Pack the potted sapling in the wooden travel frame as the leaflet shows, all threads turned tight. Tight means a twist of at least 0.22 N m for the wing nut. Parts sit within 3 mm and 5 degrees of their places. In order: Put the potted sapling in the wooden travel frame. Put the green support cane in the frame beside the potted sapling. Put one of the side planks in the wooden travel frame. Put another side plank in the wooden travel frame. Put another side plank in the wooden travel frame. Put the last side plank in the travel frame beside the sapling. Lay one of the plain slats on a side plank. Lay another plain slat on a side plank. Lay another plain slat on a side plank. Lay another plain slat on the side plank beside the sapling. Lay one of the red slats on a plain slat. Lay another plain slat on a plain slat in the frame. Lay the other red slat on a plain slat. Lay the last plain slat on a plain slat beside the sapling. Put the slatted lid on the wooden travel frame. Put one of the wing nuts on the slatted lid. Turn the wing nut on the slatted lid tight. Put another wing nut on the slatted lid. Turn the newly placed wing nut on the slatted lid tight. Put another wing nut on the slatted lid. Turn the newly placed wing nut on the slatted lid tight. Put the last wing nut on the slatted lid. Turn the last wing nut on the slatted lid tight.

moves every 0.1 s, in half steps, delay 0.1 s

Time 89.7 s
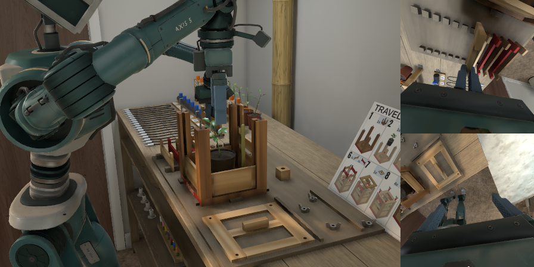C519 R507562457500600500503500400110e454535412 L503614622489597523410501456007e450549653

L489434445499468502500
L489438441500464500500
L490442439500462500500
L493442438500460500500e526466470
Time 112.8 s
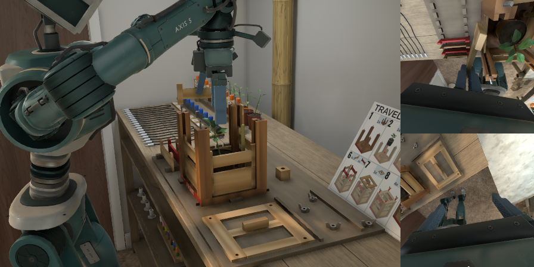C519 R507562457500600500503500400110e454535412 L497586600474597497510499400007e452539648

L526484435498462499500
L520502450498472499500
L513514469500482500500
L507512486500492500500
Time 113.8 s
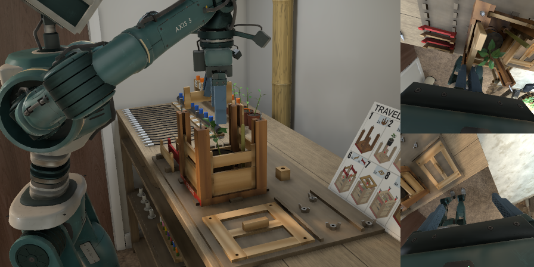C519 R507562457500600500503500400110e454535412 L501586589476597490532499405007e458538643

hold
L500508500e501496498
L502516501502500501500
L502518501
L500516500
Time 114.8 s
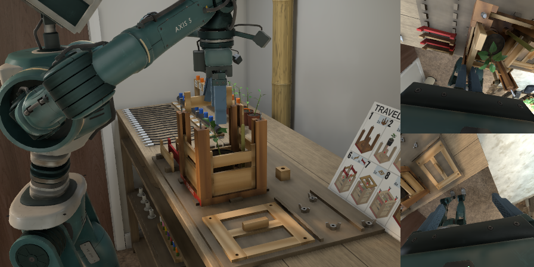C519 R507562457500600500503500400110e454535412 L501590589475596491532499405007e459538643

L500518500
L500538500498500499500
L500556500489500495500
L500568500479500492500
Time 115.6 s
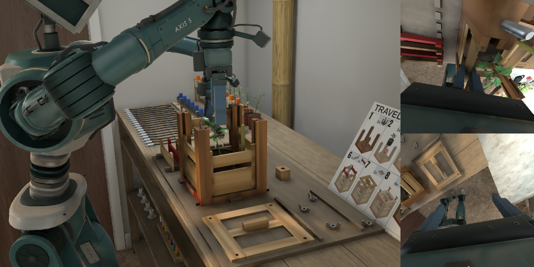C519 R507562457500600500503500400110e454535412 L501612588484593466531472409014e451551652

L500562500477500493508
L499550502490500497508
L499540502
L499530502498500499508
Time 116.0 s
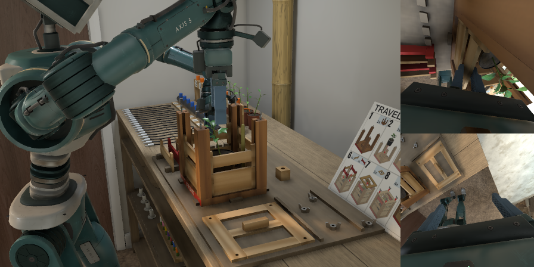C519 R507562457500600500503500400110e454535412 L502623588487590457530462412017e449557654

L499516502
L499510502
hold
hold
L499504502502500501510
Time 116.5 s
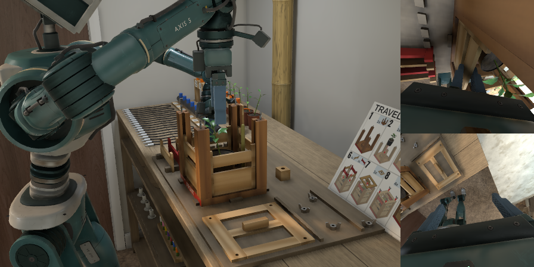C519 R507562457500600500503500400110e454535412 L502624588488589456530461413017e449558654

L499500502502500501509
hold
L500492500
L498482504
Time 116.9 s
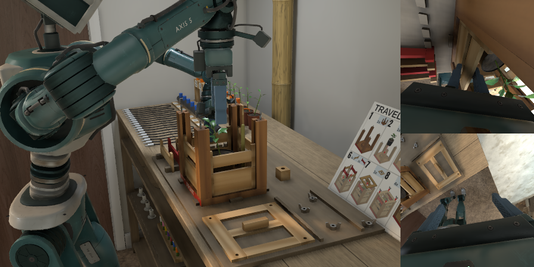C519 R507562457500600500503500400110e454535412 L501624588488589457530462412026e449558654

L498468508499500502496
L497456510500502500500
L496456513500504500500e489480504
L490474520502510501500e492486503
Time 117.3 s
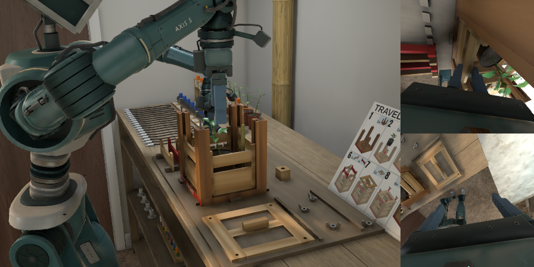C519 R507562457500600500503500400110e454535412 L501617590487589457529462412022e447555655

L483494530505520503500
L473508545510538503500
L468514556513552502500
L467516557515560501500
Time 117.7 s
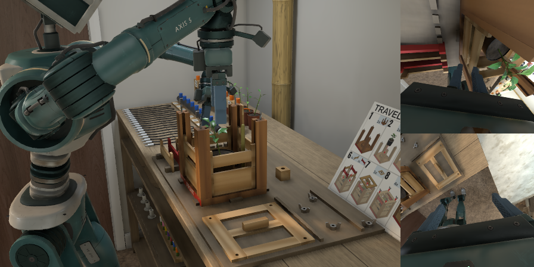C519 R507562457500600500503500400110e454535412 L496616598478591465510467406022e446555656

L469518554516562499500
L473518549515562496500
L476516548515562496500e497494501
L478516549514562494500e492492503
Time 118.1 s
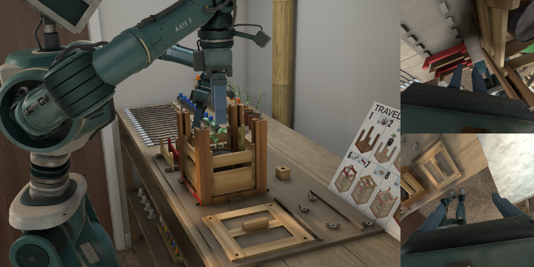C519 R507562457500600500503500400110e454535412 L490620609469594489466478409022e445555656

L479518547512562493500
L480526544512562490500
L484534541512562490500
L488546534510560489500
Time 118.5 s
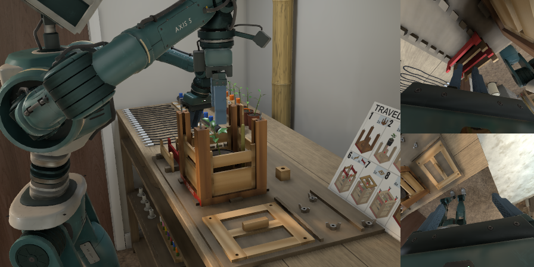C519 R507562457500600500503500400110e454535412 L486625620476596511427490433022e441556658

L494554526508556488500
L497548514505544489500
L499538506504530493500
L502520501502514496500
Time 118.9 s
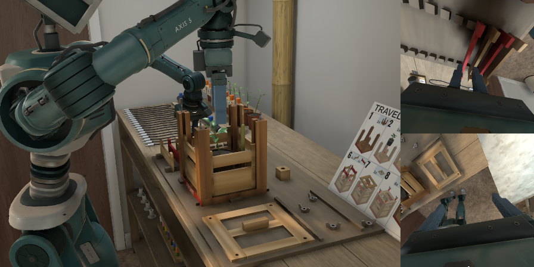C519 R507562457500600500503500400110e454535412 L485635624490597523407499464022e438559660

L502506501500504500500
L500500500
hold
hold
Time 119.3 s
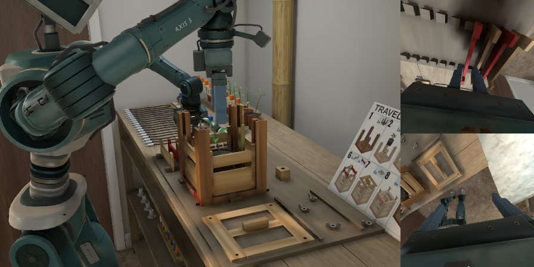C519 R507562457500600500503500400110e454535412 L485637625492597524405500467022e438560660

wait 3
L500512500
L500524500
L502532501
L502532501e514502494
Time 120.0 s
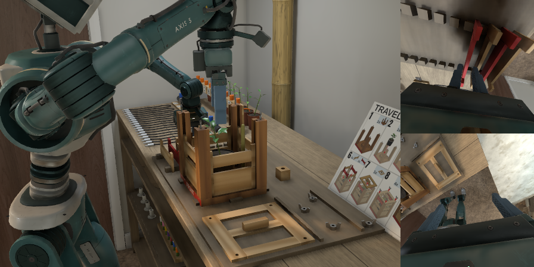C519 R507562457500600500503500400110e454535412 L485640625492597524405500467022e439561659

L500530500
L500524500501500498478
L500514500
L500504500
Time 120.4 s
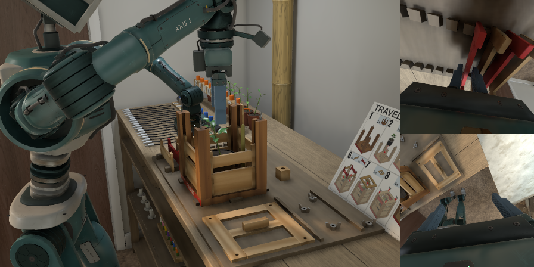C519 R507562457500600500503500400110e454535412 L485646625492597524406500467013e441561658

hold
L500496500
L500482500
L500460500
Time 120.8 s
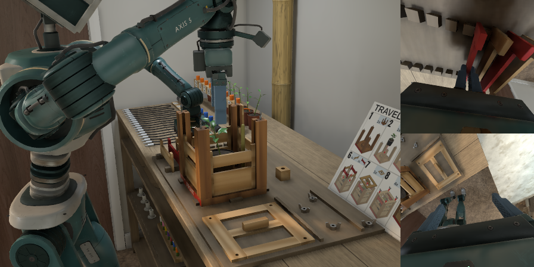C519 R507562457500600500503500400110e454535412 L485646625492597524406500467007e440561659

L504430497
L507406495
L514392489
L520386483e511464492
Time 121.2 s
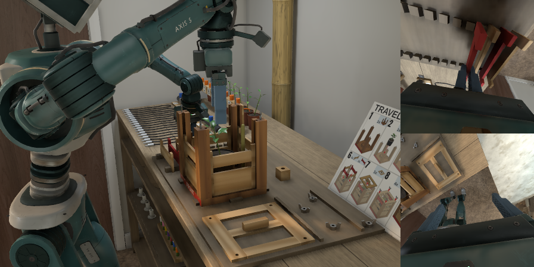C519 R507562457500600500503500400110e454535412 L486629624492597524405501467007e437557660

L530386475501498503500e528456485
L541392467e544452475
L551402456
L560408447
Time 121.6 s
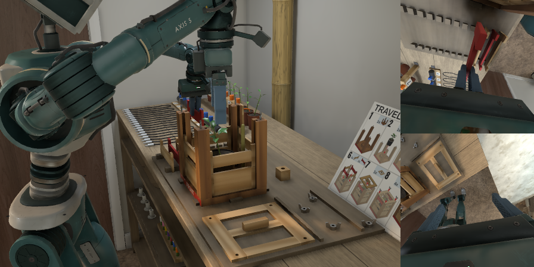C519 R507562457500600500503500400110e454535412 L493605618491597524406500467007e446547654

L566420439
L571430433
L575442425e570458426
L578452420e566448412
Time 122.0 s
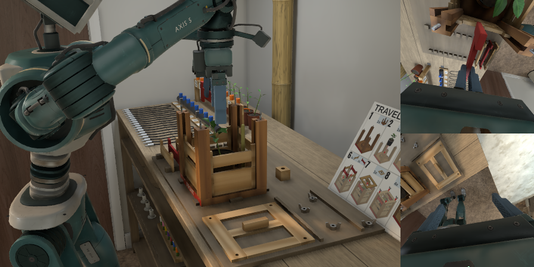C519 R507562457500600500503500400110e454535412 L508588604490597524406499467007e461538640

L578460418e563456404
L577468417e560476402
L568476426e549490410
L557484443e538496423
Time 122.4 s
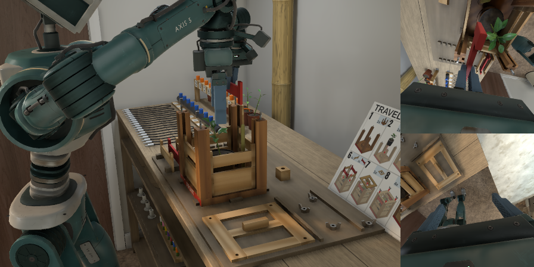C519 R507562457500600500503500400110e454535412 L524579585490597524406499467007e474531619

L541506462
L525530477
L512542490
L505538498
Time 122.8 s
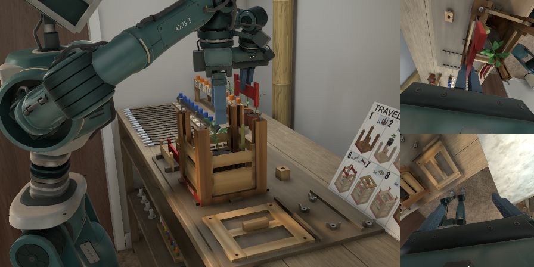C519 R507562457500600500503500400110e454535412 L531582578490597524406499467007e478534611

L501524498498502499500
L500508500
L500500500500500500500
hold
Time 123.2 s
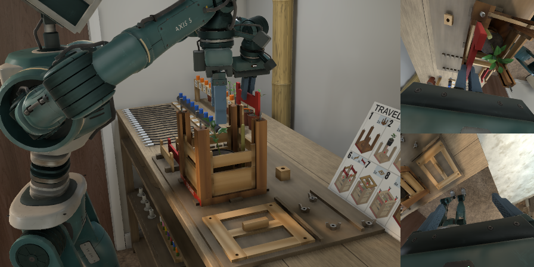C519 R507562457500600500503500400110e454535412 L532586577491597523405499468007e479535612

L500500500
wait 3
L500508500
L500514500
L500518500
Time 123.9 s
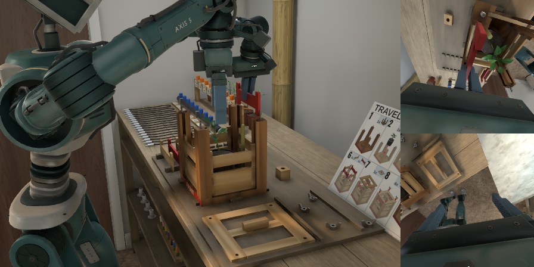C519 R507562457500600500503500400110e454535412 L532587577491597524405499467007e479536612

L500516500
L498510499
hold
hold
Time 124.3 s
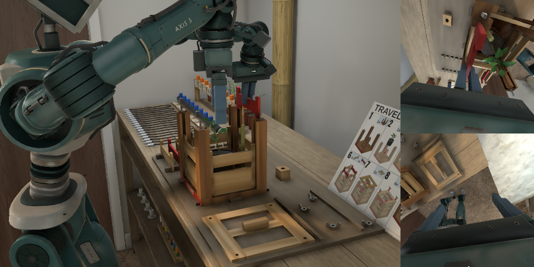C519 R507562457500600500503500400110e454535412 L532590577491597524405499467007e479537612

hold
L499514502500500500508
L499532502
L500548500e504516502
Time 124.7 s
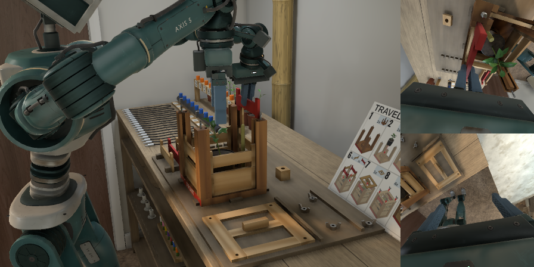C519 R507562457500600500503500400110e454535412 L532593577491597524405499468007e480539613

L500556500e506520501
L501548498e504516502
L500536500e503516504
L500526500e503516504
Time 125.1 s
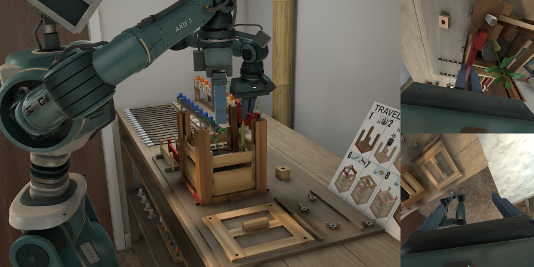C519 R507562457500600500503500400110e454535412 L532604577491597524405499467007e481542613

L500522500e501510503
hold
L498504499500500500508
hold
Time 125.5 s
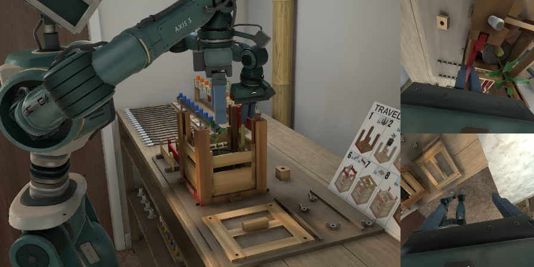C519 R507562457500600500503500400110e454535412 L532606577491597524405500467008e481543613

hold
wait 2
L500500500499500502514
L500496500
hold
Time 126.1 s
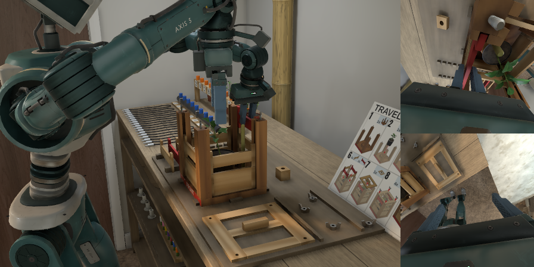C519 R507562457500600500503500400110e454535412 L532606577491597524405499467022e481543613

L500492500
L500480500
L500464500
L497456501
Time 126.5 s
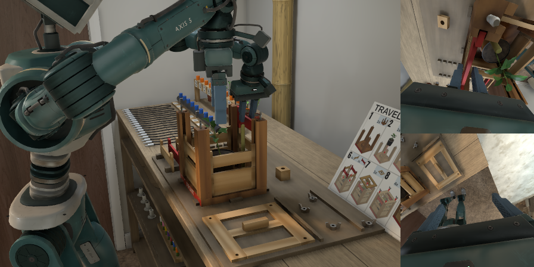C519 R507562457500600500503500400110e454535412 L532602577491597523405499467022e480542613

L492458503
L473470509
L454480517
L429488532e460478563
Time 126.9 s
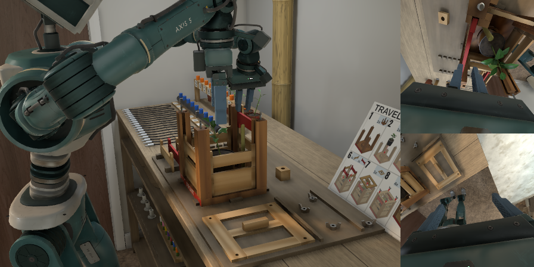C519 R507562457500600500503500400110e454535412 L526595579491597524405499468022e477538618

L406498545
L398514557
L403530566
L415550572
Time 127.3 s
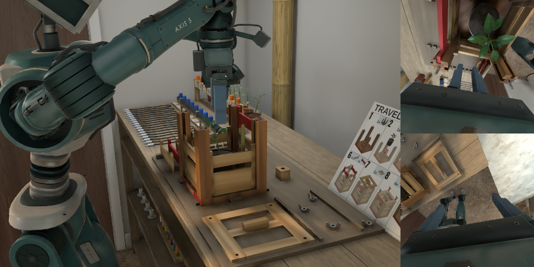C519 R507562457500600500503500400110e454535412 L506597591492597524405500468022e465538637

L428566574e435534573
L435578573502498501500e434538566
L439582573e433542558
L441586569
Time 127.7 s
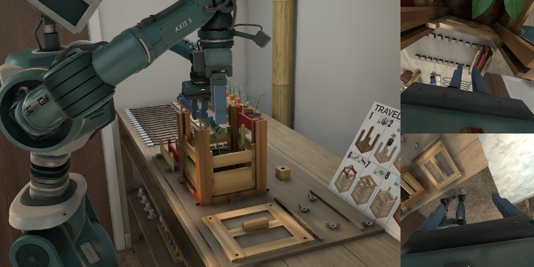C519 R507562457500600500503500400110e454535412 L492613607492597524406500467022e450546652

L444586564
L447584557
L453578546
L467560531
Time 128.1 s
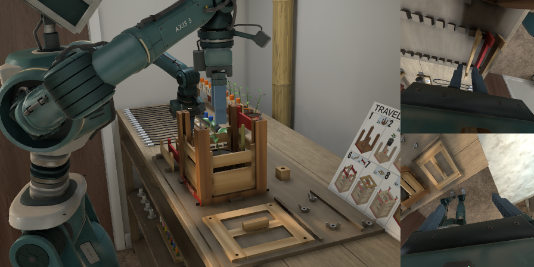C519 R507562457500600500503500400110e454535412 L480631620491597524406500466022e437556660

L483542516
L492522507
hold
hold
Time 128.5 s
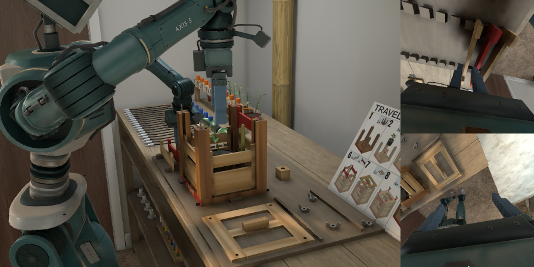C519 R507562457500600500503500400110e454535412 L478637622491597525406500467022e435558661

hold
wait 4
L503510499
L503522499498502499500
L501530498
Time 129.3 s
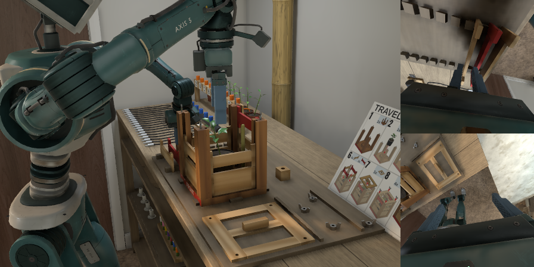C519 R507562457500600500503500400110e454535412 L478639622491597524406500467022e436559660

L500534500
L500530500e507516499
L500524500e504516500
L500514500e503510499
